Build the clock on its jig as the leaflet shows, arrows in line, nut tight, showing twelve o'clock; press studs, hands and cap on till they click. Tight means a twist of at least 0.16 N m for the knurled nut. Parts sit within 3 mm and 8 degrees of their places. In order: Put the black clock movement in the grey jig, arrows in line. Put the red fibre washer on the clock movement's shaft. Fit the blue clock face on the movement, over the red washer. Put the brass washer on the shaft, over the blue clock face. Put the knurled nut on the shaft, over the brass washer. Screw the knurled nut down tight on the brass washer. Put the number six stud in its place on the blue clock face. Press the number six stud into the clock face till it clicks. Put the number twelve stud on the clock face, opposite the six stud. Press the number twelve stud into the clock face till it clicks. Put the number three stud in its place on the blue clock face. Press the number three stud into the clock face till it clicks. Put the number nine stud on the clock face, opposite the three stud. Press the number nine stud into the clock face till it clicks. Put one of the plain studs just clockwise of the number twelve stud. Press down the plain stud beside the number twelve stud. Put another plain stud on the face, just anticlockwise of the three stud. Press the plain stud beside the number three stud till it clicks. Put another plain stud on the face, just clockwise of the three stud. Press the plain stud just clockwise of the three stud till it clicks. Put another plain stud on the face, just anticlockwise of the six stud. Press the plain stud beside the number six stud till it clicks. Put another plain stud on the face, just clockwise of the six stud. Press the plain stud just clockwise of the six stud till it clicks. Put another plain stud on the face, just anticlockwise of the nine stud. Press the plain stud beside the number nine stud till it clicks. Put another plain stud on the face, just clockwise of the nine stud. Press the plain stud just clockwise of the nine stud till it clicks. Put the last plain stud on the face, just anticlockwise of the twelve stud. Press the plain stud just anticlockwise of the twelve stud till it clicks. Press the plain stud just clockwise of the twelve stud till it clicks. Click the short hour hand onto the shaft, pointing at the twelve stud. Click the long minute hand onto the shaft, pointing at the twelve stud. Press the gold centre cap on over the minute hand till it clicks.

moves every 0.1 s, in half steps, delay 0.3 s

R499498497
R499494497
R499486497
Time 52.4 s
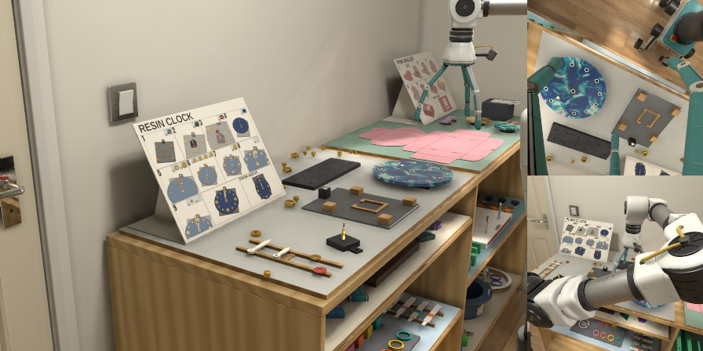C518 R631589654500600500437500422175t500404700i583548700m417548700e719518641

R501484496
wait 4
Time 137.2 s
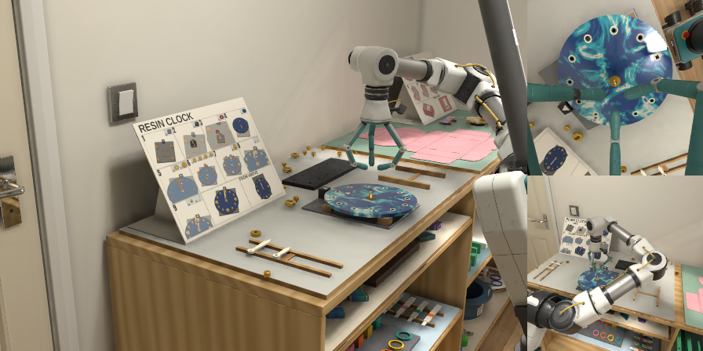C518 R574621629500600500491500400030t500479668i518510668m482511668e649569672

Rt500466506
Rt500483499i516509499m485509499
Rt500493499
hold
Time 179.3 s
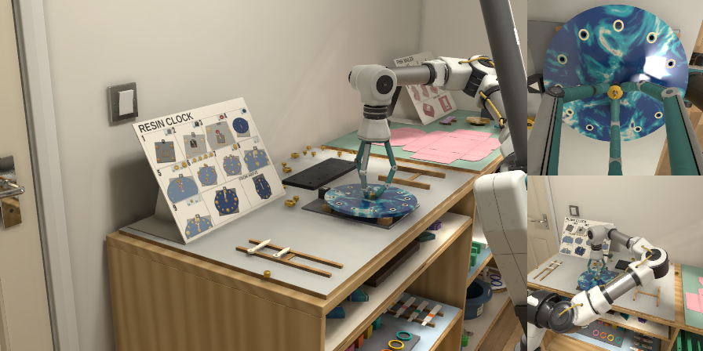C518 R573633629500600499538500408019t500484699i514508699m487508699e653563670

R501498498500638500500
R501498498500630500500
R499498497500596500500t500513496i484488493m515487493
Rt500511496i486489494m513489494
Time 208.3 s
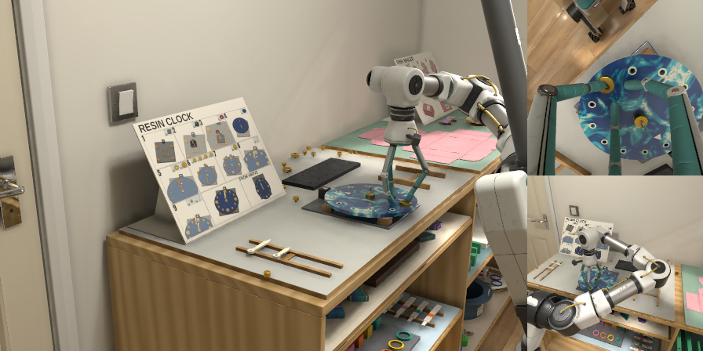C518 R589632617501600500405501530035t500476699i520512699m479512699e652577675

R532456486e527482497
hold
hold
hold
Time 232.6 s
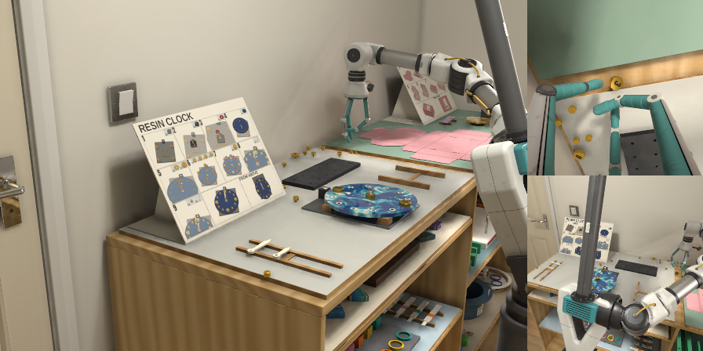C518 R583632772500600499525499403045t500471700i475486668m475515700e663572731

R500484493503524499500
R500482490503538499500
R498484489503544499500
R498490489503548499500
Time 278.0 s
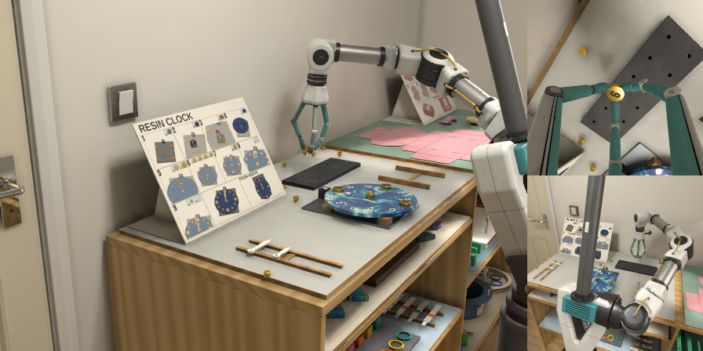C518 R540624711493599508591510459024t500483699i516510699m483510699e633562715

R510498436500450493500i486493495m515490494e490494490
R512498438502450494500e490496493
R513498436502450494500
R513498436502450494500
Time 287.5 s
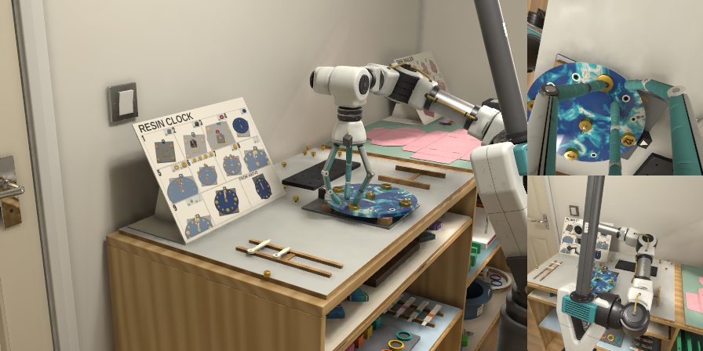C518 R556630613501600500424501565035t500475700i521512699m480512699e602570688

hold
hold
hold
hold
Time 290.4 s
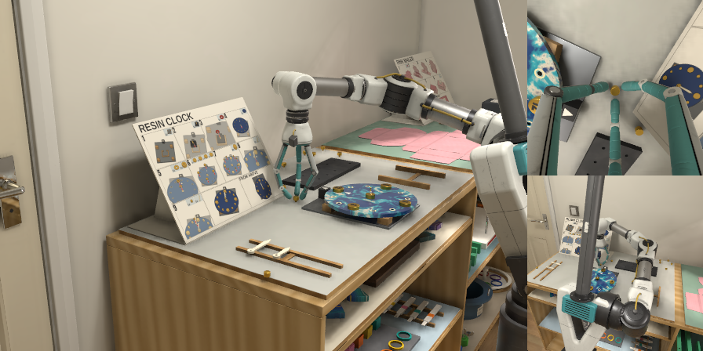C518 R526640645500600500424500564025t500481700i516509700m484509700e601579691

hold
Rt500505500i496498500m505497500
hold
Rt500505500i496498500
Rt500505500i496497500m505497500
Rt500505500i496497500
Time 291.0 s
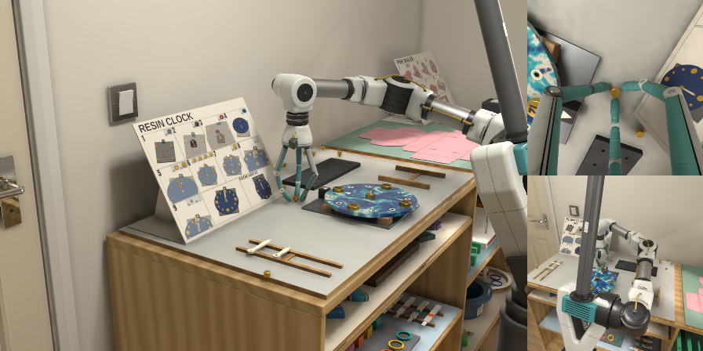C518 R526641645500600500424500564023t500482700i516509699m485509700e601579691

Rt500501499i499499499m502499499
Rt500505498i493496497m507496497
Rt500509496i488493495m512493494
Rt500512496i485492494m514492494
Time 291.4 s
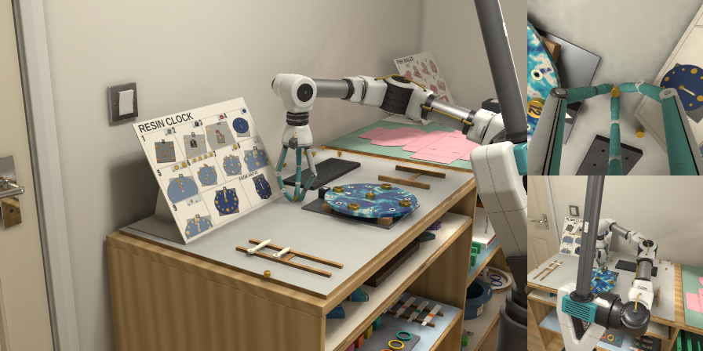C518 R526641645500600500424500564013t500488700i512507700m489506700e601579691

Rt500511496m514492494
R499488497
R499472497
R506444499
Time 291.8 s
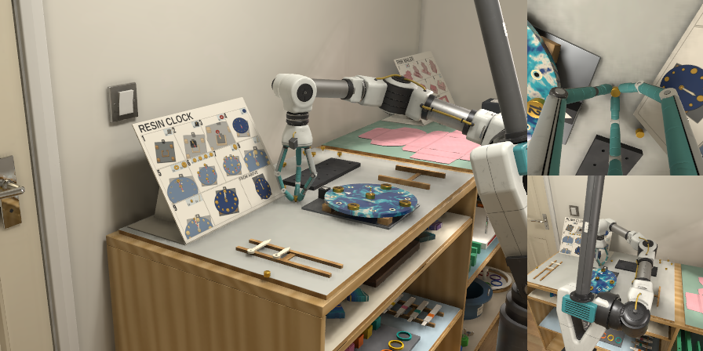C518 R526641645500600500424500564011t500489699i511506699m490506699e601579691

R517418500
R543412505
R580428511
R611454516
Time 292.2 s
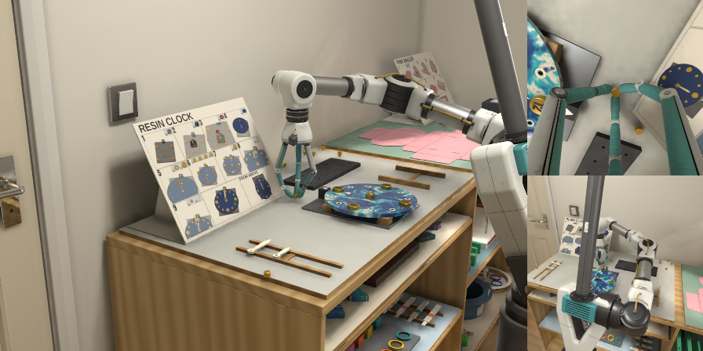C518 R526637645500600500424500564011t500489699i511507699m490506699e601578691

R632478521e576486587
R634492520
R630502519
R613516515
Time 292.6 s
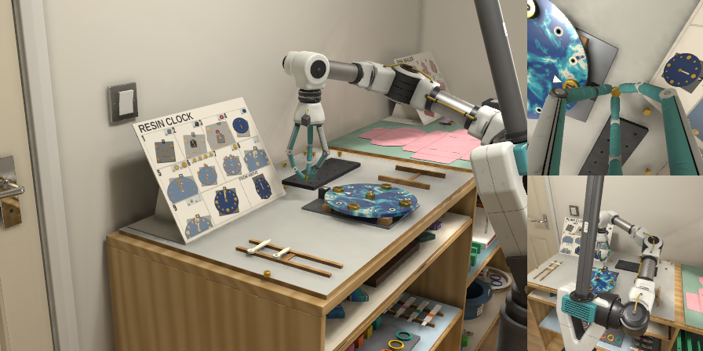C518 R536625646499600500424499564011t500489699i511507699m490506699e607572697

R585534510
R554536506
R528526502
R511512498
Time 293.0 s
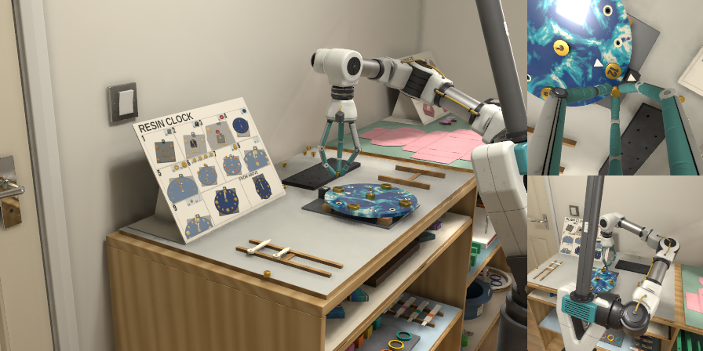C518 R557625650499600501423499564011t500489699i511507699m490506699e620571710

hold
hold
hold
R501502498
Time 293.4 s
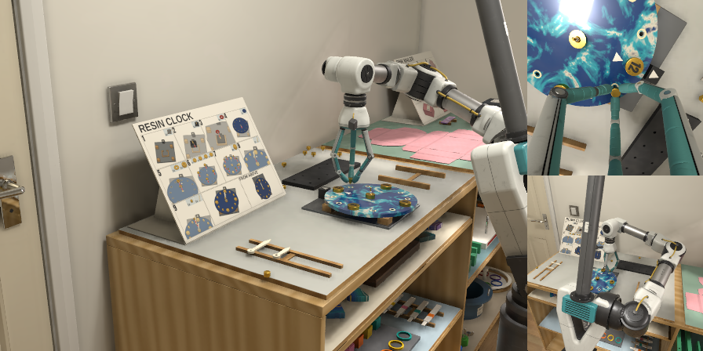C518 R564630651500600500424499564011t500489699i511507699m490506699e624573714

R502508497
R502510497
R501512496
R499510497
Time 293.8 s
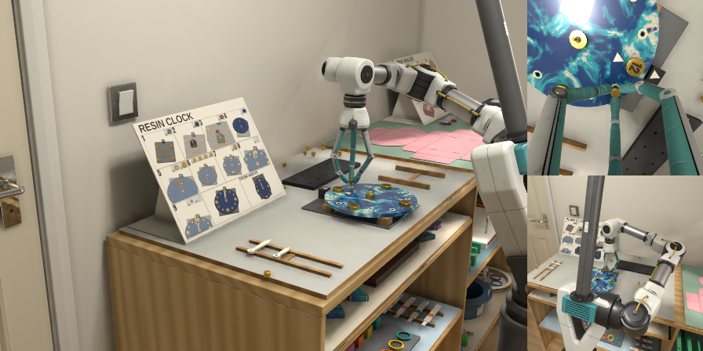C518 R564631651500600500424500564011t500489699i511507699m490506699e624574714

R499508497
hold
R501502498
hold
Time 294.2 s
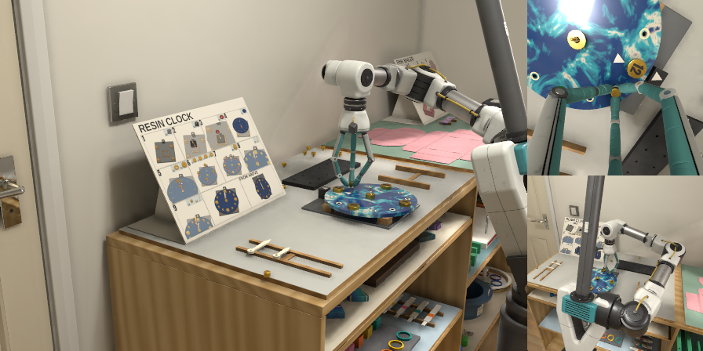C518 R564633651500600500424500564011t500489699i511507699m490506699e624575714

hold
hold
Rt500507498i489494496m510494496
Rt500502500i496498499m504498499
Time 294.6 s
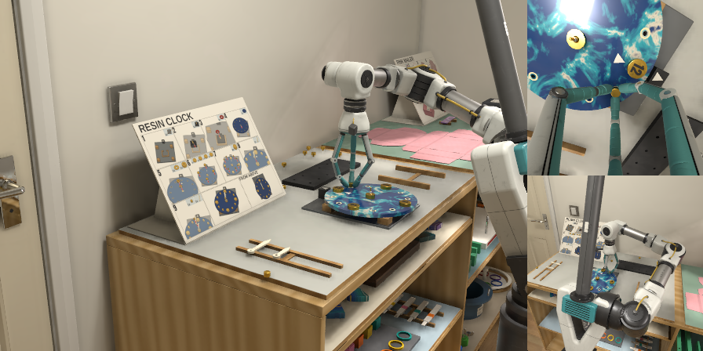C518 R564633651500600500424500564011t500489699i511507699m490506699e624575715

Rt500499500i501500500m499500500
R499496497t500499500i501501500m499501500
Rt500498500i502501500m498501500
Rt500498500i502501500
Rt500496500i504502500m496502500
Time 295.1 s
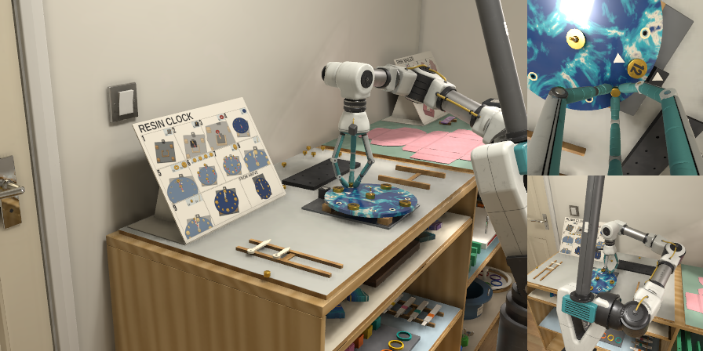C518 R564633651500600500424500564013t500488699i512507700m489506700e624575715

Rt500496500i503501500
Ri502501500m497502500
Rt500498500
hold
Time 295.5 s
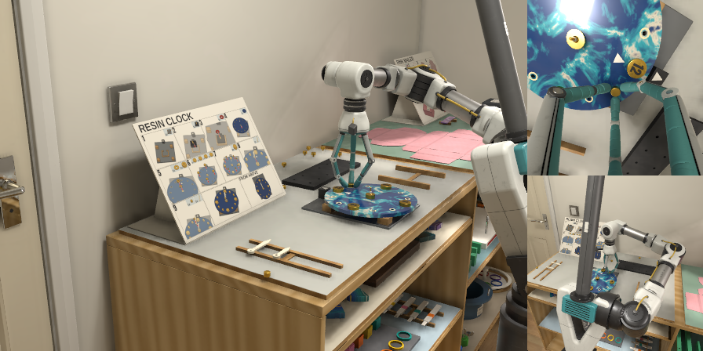C518 R564633651500600500424500564019t500485699i514509700m487508700e624575715

hold
R499494497
R498484499
R494472501
R486478510
R478492514
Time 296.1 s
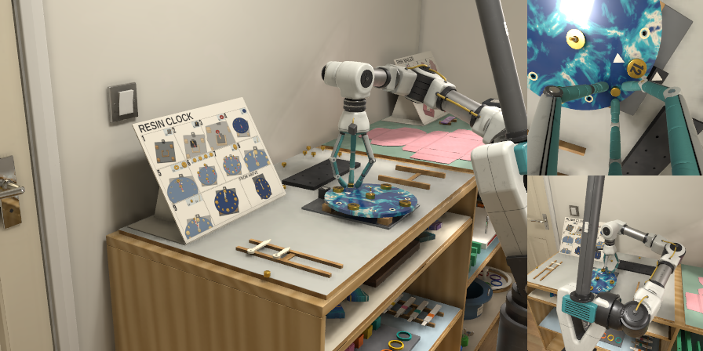C518 R564633651500600500424500564025t500481699i516509700m484510700e624575715

R481508514
R488516506
R497518501500500500500
R498518499e504510508
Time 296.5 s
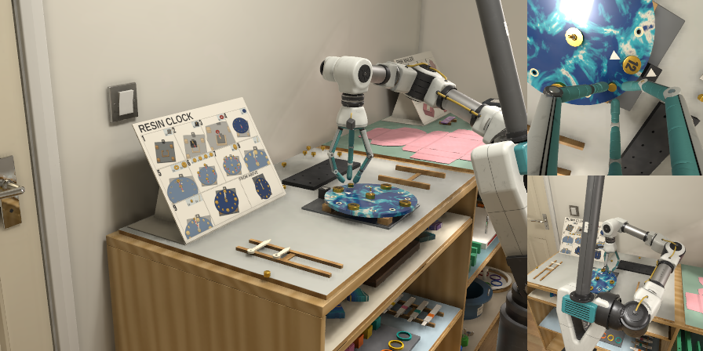C518 R562630653500600500424500564025t500481699i516509700m484510700e623574714

R497520501e503510507
R497516501e502504504
R497502501t500499502
R498484499
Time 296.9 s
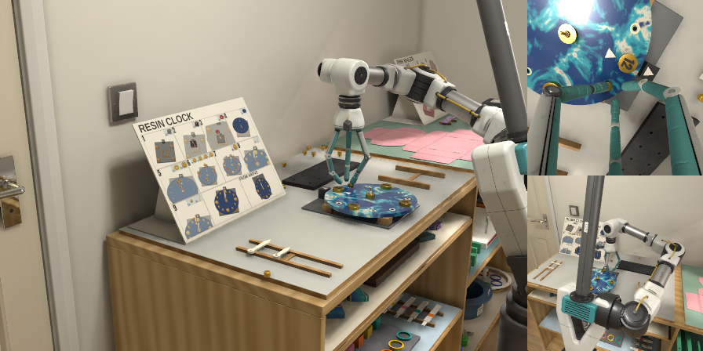C518 R561632653500600500423501564025t500482699i516509700m484510700e623575714

R510462490
R522444479
R526448477
R516466484t500500499
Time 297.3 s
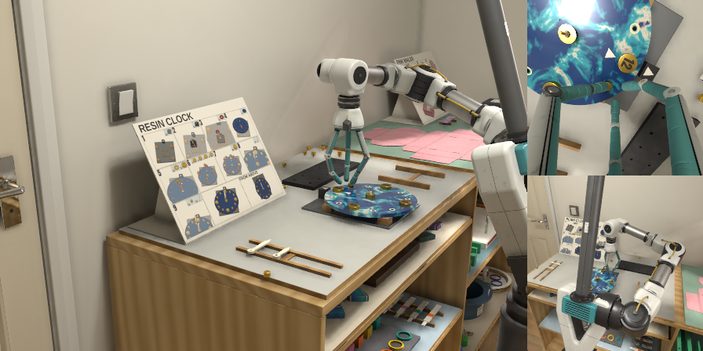C518 R561631653501600499424501564025t500481700i516509700m484510700e623574714

hold
hold
hold
hold
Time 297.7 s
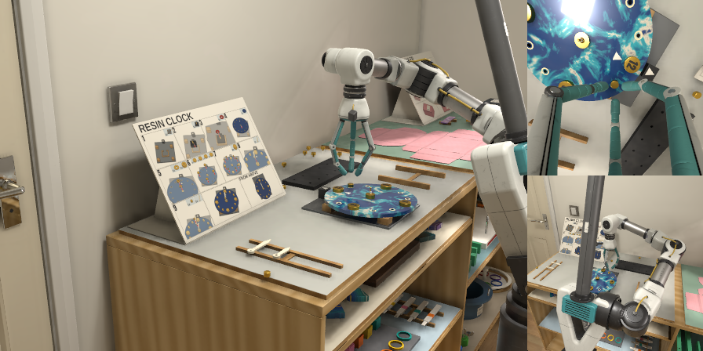C518 R564624651500600500424500564025t500481700i516509700m484510700e624570713

hold
R492512504
R485526511
R481538514
R484540513
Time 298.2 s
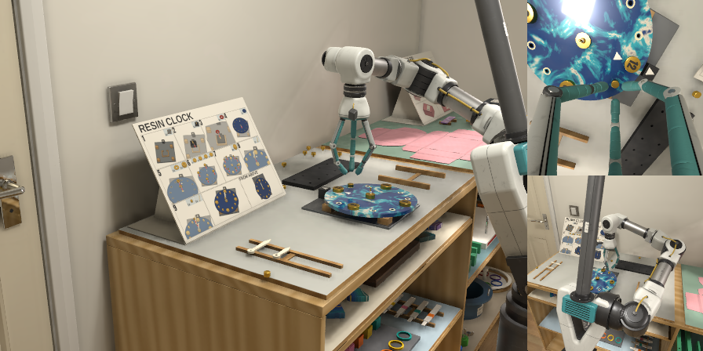C518 R564624651500600500424500564025t500481699i516509700m484510700e624570713

R491534506
R496528502
R498524499
R499522497
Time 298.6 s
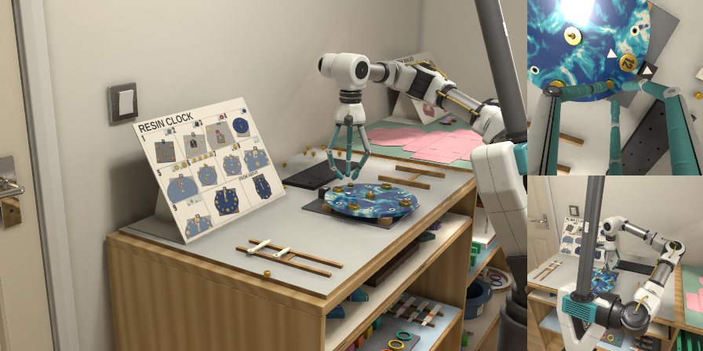C518 R561629653500600500424500565025t500481699i516509700m484510700e623573714

R498522499t500500501
R497518501
R496502502
R498484499t500498503
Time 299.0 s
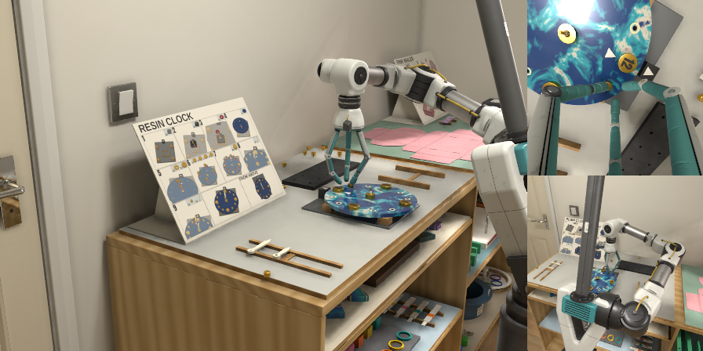C518 R561632653500600500423501564025t500482698i516509700m484510700e623575714

R510460490e508476496
R522442479e512464494
R524446475
Rt500501499
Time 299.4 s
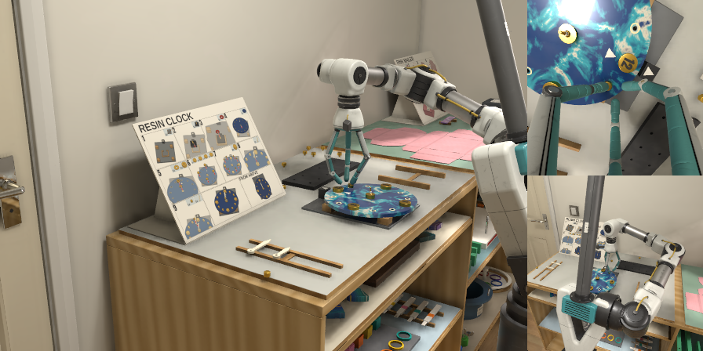C518 R561631654501600499424501564025t500481699i516509700m484510700e623575714

hold
hold
R502496497
hold
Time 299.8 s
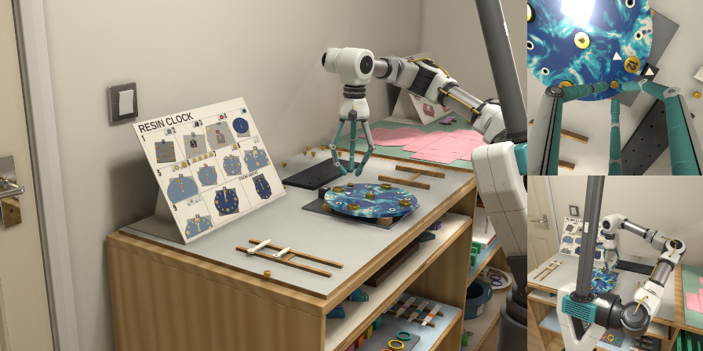C518 R564624651500600500424500564025t500481701i516509700m484510700e624570713

hold
R500498524
R502500553
R504504593
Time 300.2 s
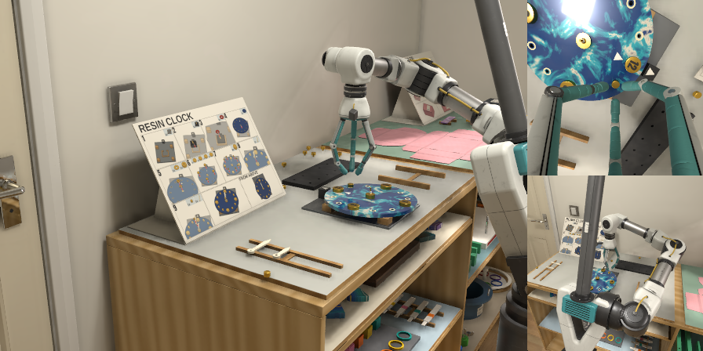C518 R564624651500600500424500564025t500481700i516509700m484510700e624570713

R506506618
R509506635e572526554
R509506642e584504548
R509506645e581500541
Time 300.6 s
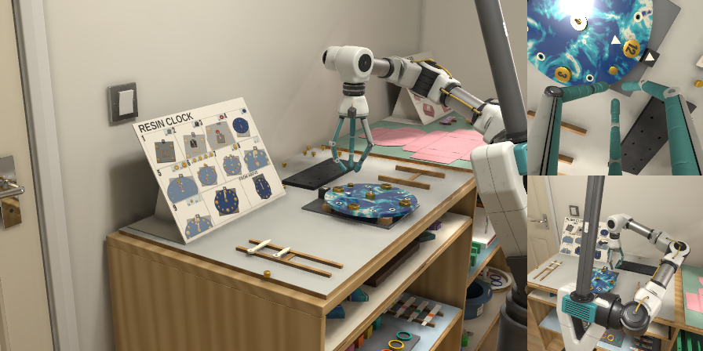C518 R564624660500600500424500564025t500481700i516509700m484510700e628571716

R508506644e571504534
R508506644
R506506645
R509506645
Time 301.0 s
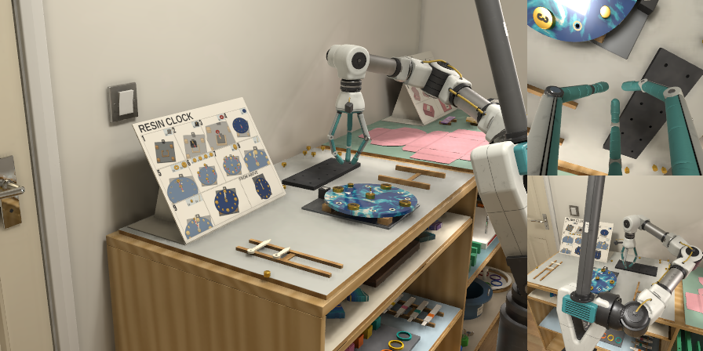C518 R565625684500600499424500564025t500481700i516509700m484510700e640573724

R509508645
R509506645
R509506645
R509506645
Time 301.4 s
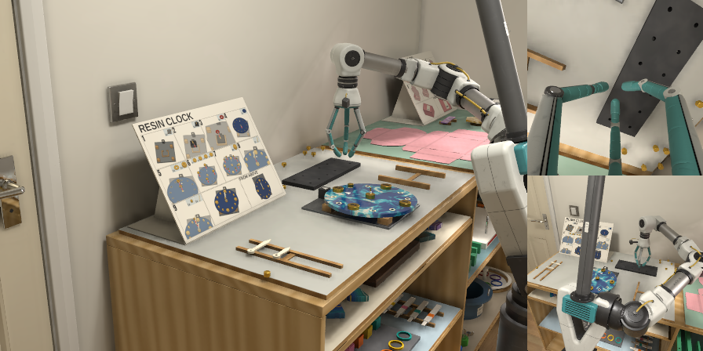C518 R566627708500600499424501564025t500481700i516509700m484510700e649576729

R508508644
R507508641
R507510634e491508499
R507522609e488508499
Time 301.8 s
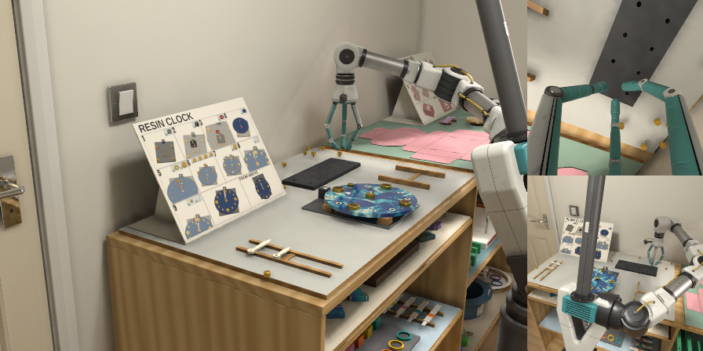C518 R568628732500600499424501564025t500481700i516509700m484510700e654579731

R505532584
R503528548
hold
hold
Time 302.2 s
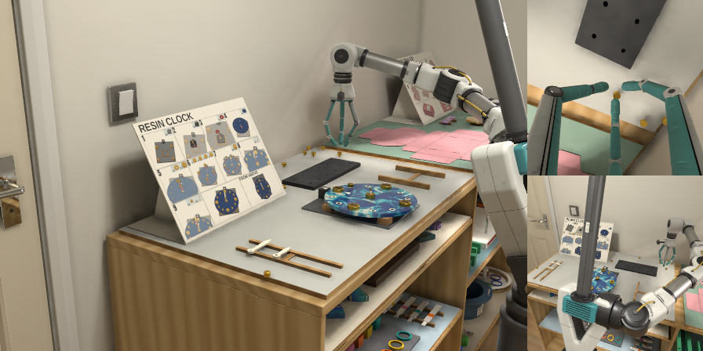C518 R569631753500600499424501564025t500481700i516509700m484510700e653580731

R501498498
hold
hold
R501512496
R501526496
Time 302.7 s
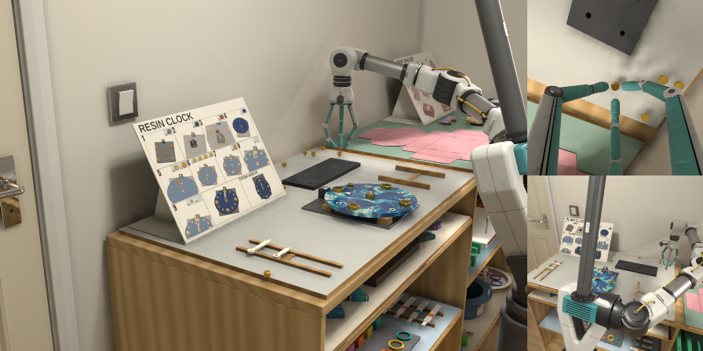C518 R569634758500600500424500564025t500481700i516509700m484510700e653581732

R501536496
R501532496
R501520496
hold
hold
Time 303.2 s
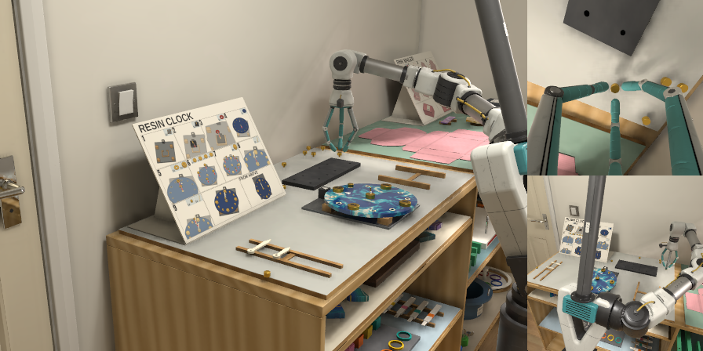C518 R569638758500600500424500564025t500481700i516509700m484510700e653583732

hold
hold
Rt500504500i497498500m503498500
Rt500506500i495497500m505497500
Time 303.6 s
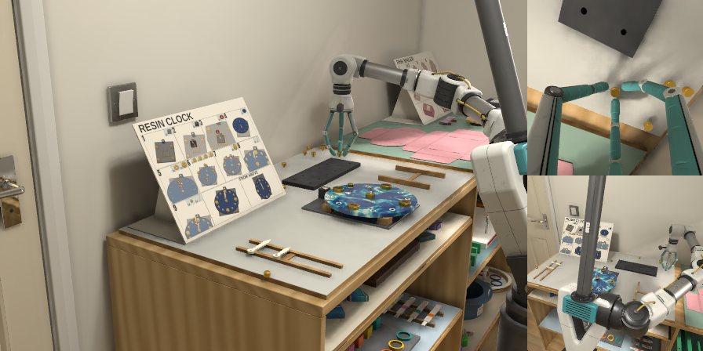C518 R569641757500600500424500564025t500481700i516509700m484510700e654584733

Rt500506500
Rt500506500i495497500m505497500
Rt500506500i495497500m505497500
Rt500503499i497499499m503498499
Rt500506497i492496496m508495496
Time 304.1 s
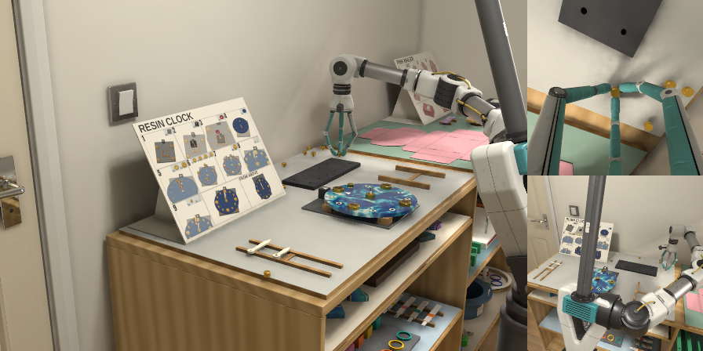C518 R569641757500600500424500564015t500487700i512507700m488507700e654584733

Rt500510495i487492494m513492493
R499494497t500511496i486491494m515491494
R501478496
R502458494m514491494
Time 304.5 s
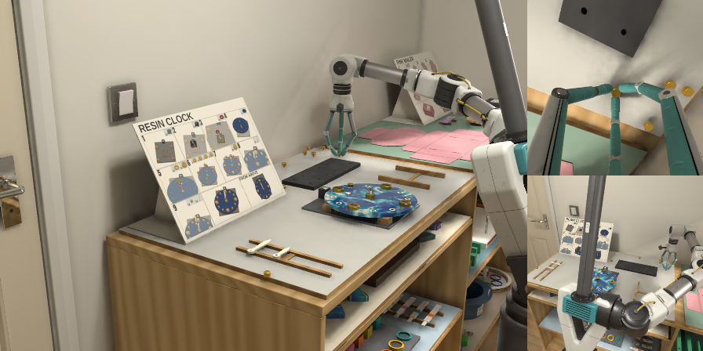C518 R569641757500600500424500564012t500489700i511507700m489507700e654584733

R502434477i486492494
R503420453
R506432417
R508456386
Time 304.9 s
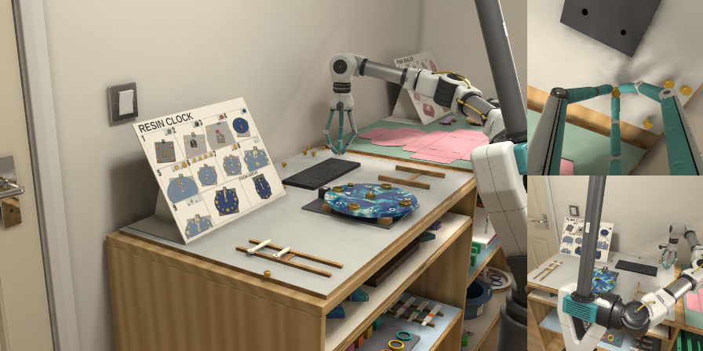C518 R569638757500600500424500564011t500489699i511506699m490507699e654583732

R510478366
R510492356
R509494353e512496501
R510496351
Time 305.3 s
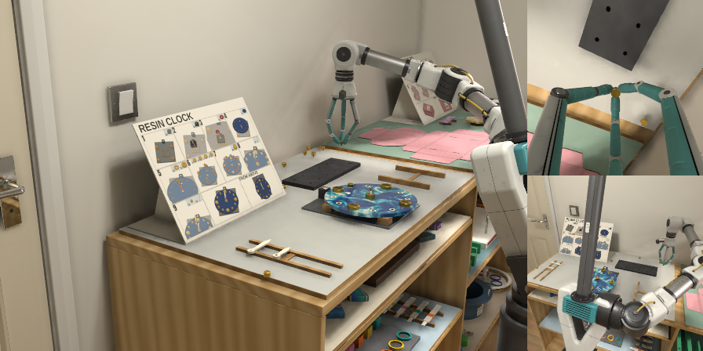C518 R570628747500600500424500564011t500489699i511506699m490507699e655579732

R512496353
R512498353
R509500353
R509498353
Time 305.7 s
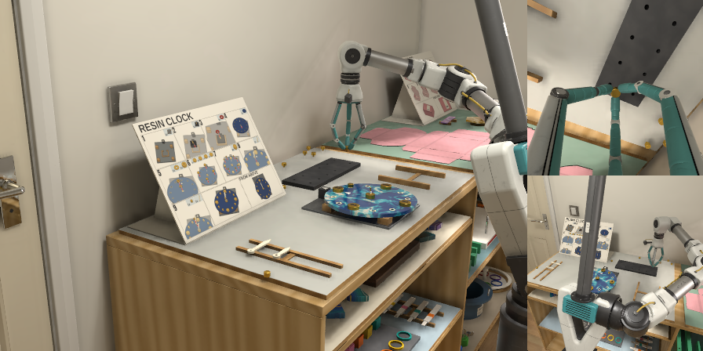C518 R571627724500600501424499564011t500489699i511506699m490507699e657577732

R509498353e464488485
R512498353i486493494e459486482
R512498353e457480478
R511498354
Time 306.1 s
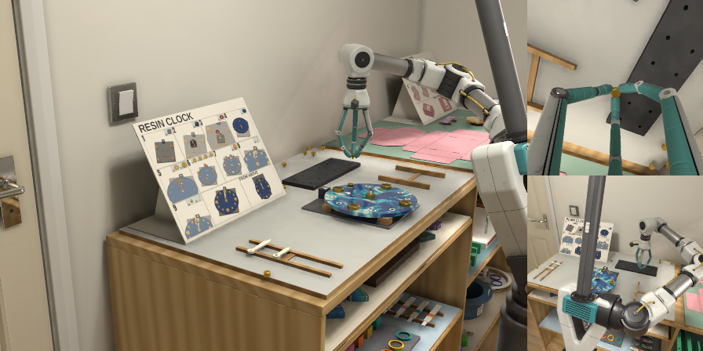C518 R573627701500600501424499564011t500489699i511506699m490507699e653576730

R510498356
R511502361
R508510379
R509518402
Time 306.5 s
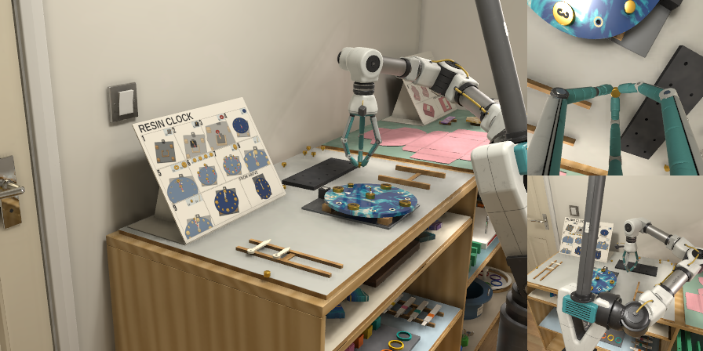C518 R574627677500600501424499564011t500489699i510506699m489506699e645572726

R506518439
hold
R501502488
hold
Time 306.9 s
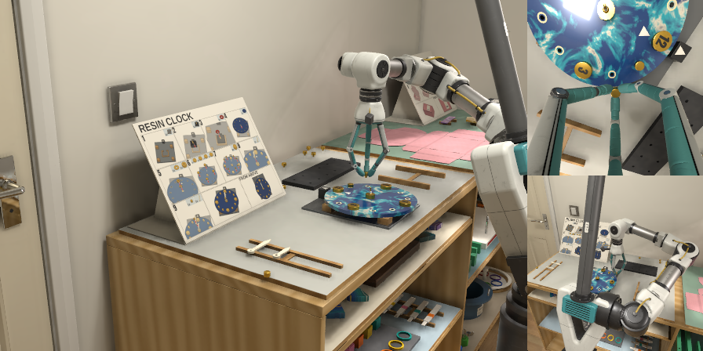C518 R576628657500600501424500565011t500489699i510506699m489506699e635569720

R501498496
hold
hold
R499504497
R499508497
